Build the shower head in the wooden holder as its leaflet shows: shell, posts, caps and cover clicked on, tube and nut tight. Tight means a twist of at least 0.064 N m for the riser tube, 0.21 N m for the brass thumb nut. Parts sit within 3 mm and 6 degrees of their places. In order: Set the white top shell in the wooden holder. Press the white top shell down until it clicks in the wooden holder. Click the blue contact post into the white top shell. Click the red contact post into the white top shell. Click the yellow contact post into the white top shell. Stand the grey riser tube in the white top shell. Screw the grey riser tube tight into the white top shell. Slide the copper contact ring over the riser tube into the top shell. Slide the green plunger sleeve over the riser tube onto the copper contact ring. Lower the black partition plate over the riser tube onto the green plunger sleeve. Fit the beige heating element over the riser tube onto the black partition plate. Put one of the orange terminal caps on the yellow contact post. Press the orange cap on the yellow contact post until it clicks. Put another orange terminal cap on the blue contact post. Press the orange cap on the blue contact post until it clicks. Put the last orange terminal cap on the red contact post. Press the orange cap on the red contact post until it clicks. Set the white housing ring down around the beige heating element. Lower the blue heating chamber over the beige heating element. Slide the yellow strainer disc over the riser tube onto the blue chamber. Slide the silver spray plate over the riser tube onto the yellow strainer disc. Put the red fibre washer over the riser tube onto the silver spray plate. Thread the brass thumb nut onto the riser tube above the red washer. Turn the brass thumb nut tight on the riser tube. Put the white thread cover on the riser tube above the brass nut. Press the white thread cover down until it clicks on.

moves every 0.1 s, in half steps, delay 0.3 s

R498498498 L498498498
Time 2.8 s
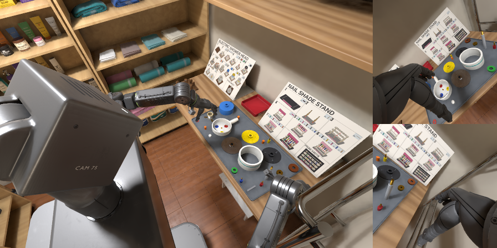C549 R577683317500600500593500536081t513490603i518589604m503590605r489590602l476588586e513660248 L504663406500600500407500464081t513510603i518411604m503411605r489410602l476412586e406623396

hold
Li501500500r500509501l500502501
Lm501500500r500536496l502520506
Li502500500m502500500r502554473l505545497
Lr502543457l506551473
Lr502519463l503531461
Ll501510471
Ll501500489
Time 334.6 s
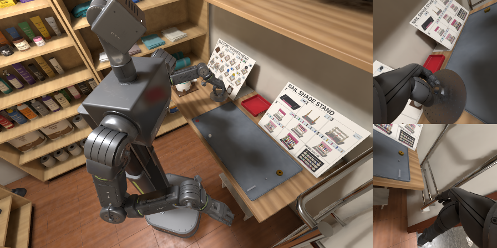C549 R507696306500600500596500472081t513490603i518589604m503590605r489590602l476588586e412671307 L527693486500600499400500506021t513478605i520446606m505443605r492465550l482466545e433654471

L393468637502450502500
L386470630502450502500
L379474624502450500500
L372478617502450500500
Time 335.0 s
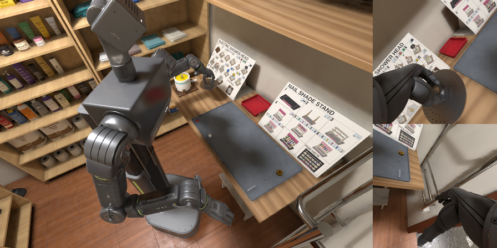C549 R507696306500600500596500472081t513490603i518589604m503590605r489590602l476588586e412671307 L510687513501600499404500473021t512478604i520446606m505443605r492465549l482465544e424649471

L366480612502452500500
L366486604502454500500e482492489
L371492595502456500500t502493499e496508487
L389504575500464502500e502512488
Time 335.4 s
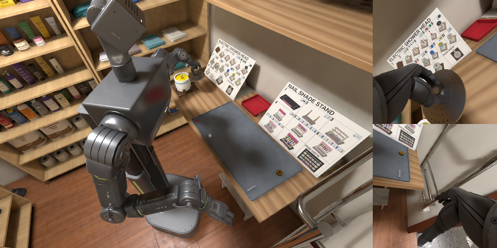C549 R507696306500600500596500472081t513490603i518589604m503590605r489590602l476588586e412671307 L493683531501600499413500451021t511478604i520446606m505443605r492464549l482465544e419646470

L410514554500472502500
L440522533500482502500
L467524517
L485516506
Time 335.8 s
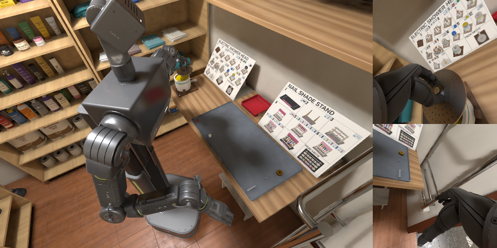C549 R507696306500600500596500472081t513490603i518589604m503590605r489590602l476588586e412671307 L471683547501600499428500431021t512478605i520446606m505443605r492464549l482465544e417646468

hold
L498502498502498500500
hold
hold
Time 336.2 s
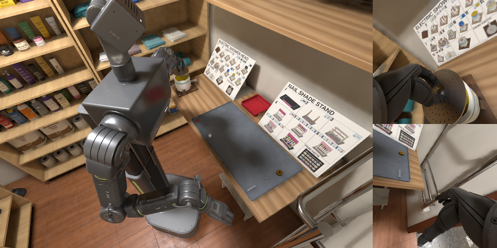C549 R507696306500600500596500472081t513490603i518589604m503590605r489590602l476588586e412671307 L466686550501600499431500428021t512478605i520446606m505443605r492464549l482465544e417646468

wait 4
L503496496
hold
hold
hold
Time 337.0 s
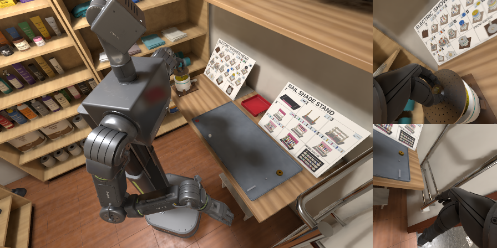C549 R507696306500600500596500472081t513490603i518589604m503590605r489590602l476588586e412671307 L466686550501600500431500427021t512478605i520446606m505443605r492464549l482465544e417646467

L501506496500500502500
L503514496499500504500
L503526496
L502534498
L500538498
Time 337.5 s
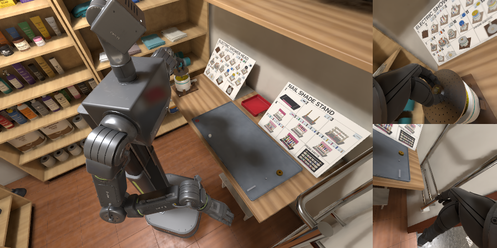C549 R507696306500600500596500472081t513490603i518589604m503590605r489590602l476588586e412671307 L467686549500600500431500427021t512478605i520446606m505443605r492464549l482465544e417647467

L500538498
L501534496
L501528496
hold
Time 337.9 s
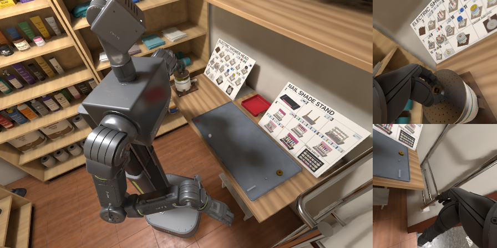C549 R507696306500600500596500472081t513490603i518589604m503590605r489590602l476588586e412671307 L467692549499600500431499427021t512478605i520446606m505443605r492464549l482465544e419648467

L500508498
hold
hold
hold
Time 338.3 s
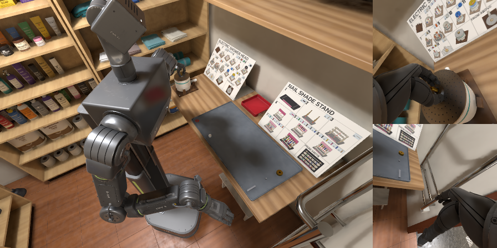C549 R507696306500600500596500472081t513490603i518589604m503590605r489590602l476588586e412671307 L467696549499600500431499427021t512477605i520446606m505443605r492464549l482465544e420650466

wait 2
Lt500496499i500502499m500502499
Lt500499500i500500501m500501500
Lt500501500i500499500m500499500
Lt500502500i500498500m500498500
Lt500502500m500497500
Lt500503500i500497500m500497500
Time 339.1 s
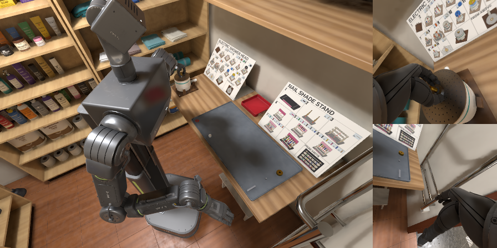C549 R507696306500600500596500472081t513490603i518589604m503590605r489590602l476588586e412671307 L467697549499600500431499427022t512478605i520445606m505443605r492464549l482465544e420650466

Lt500504500i500493500m500496500r500501502l500501502
Li500494500m500498500r500502503
Lr500501502
Lt501501500i500500499r500500502l500500501
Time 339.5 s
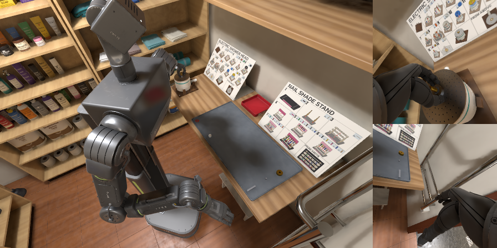C549 R507696306500600500596500472081t513490603i518589604m503590605r489590602l476588586e412671307 L467697549499600500431499427028t512481605i520442606m505439606r492465549l482465544e420650466

Lr500500502l500500501
Ll500500501
L500492498r500500502l500500501
L500482498l500500501
L500466498r500500502l500500501
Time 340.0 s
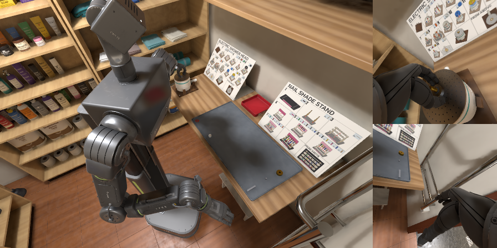C549 R507696306500600500596500472081t513490603i518589604m503590605r489590602l476588586e412671307 L467697549499600500431499427033t513483605i520438605m505438606r492466553l482466547e420650466

L500454498l500500501
L500450498
L498458498l501501502
L500470498
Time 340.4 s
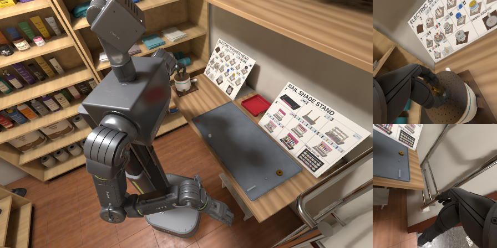C549 R507696306500600500596500472081t513490603i518589604m503590605r489590602l476588586e412671307 L467694549499600500431499427033t513484605i520438605m505438606r492466555l481466548e419649467

hold
L500492498
hold
hold
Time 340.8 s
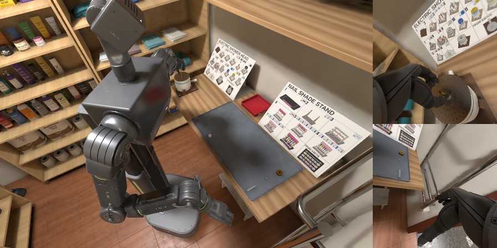C549 R507696306500600500596500472081t513490603i518589604m503590605r489590602l476588586e412671307 L467687549499600500431499427033t513484605i520438605m505438606r492466555l482467550e417647468

hold
Lt500501500i500498501m500501499
Lt500506501i499492502m499508496
Lt500516501i496483501m499518483
Lt500522499i496478498m500523467
Lt500520497i495482497m501516464
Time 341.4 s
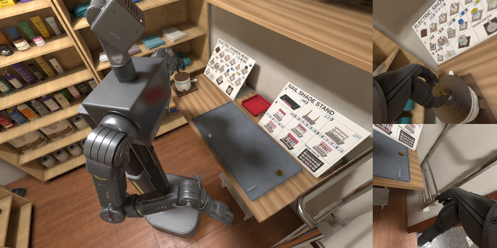C549 R507696306500600500596500472081t513490603i518589604m503590605r489590602l476588586e412671307 L467687549499600500431499427034t513484605i520437606m505439605r492466555l482467550e417646468

Li496490497m501506477
Li497496499
Lm500500497
Lt500501500
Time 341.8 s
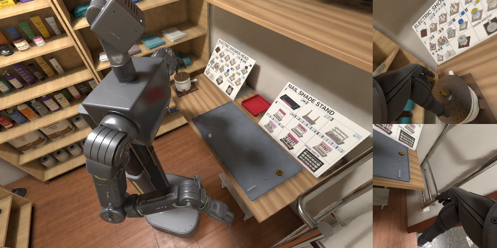C549 R507696306500600500596500472081t513490603i518589604m503590605r489590602l476588586e412671307 L467687549499600500431499427058t513508604i514412604m505463566r492466555l482467550e417646468

hold
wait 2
L502484486500506500500
L506472473500512500500t500492501i500503501
L513472441500526500500t500489498i499508501
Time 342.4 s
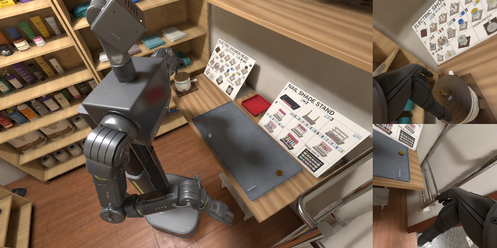C549 R507696306500600500596500472081t513490603i518589604m503590605r489590602l476588586e412671307 L467687549499600500431499427061t513510603i513411604m505463563r492466555l482467550e417646468

L522482412500540500500t500486493i500511497
L528498387500552500500t500487487i500512491
L531512373498560500500t500490489i500512487
L534526366498564498500t500490493i500510490
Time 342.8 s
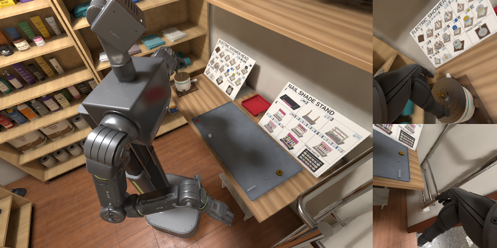C549 R507696306500600500596500472081t513490603i518589604m503590605r489590602l476588586e412671307 L468683544499600500425499434049t513501603i512417605m505463563r492466555l482467550e415645466

L534536362498566498500t500495498i500507496
L535542360498566498500t500497499i500501499m500500499r500500499l500500499e485516445
L534548362498566500500i500502500r500500501l500500499
L536552362496566499500i500502499r499500500l500500499
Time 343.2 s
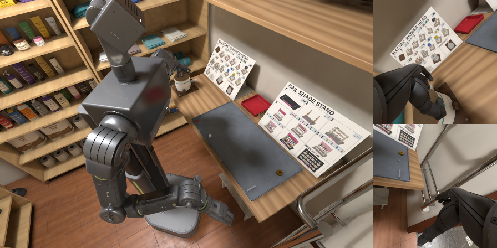C549 R507696306500600500596500472081t513490603i518589604m503590605r489590602l476588586e412671307 L474686523499600501407499463027t513487591i513433592m505463563r492466555l482467550e409646458

L536556362496566499500t500497500i501505499m500500498r500500498l500500499e486494475
L536560362496566497500t500499500i500501499m500500501r500500499l500500501e486492484
L534564362498566498500t500499500i500502500m500501500l500500501e491494491
L534568362498564498500i500500501m500500501r500500501e497496504
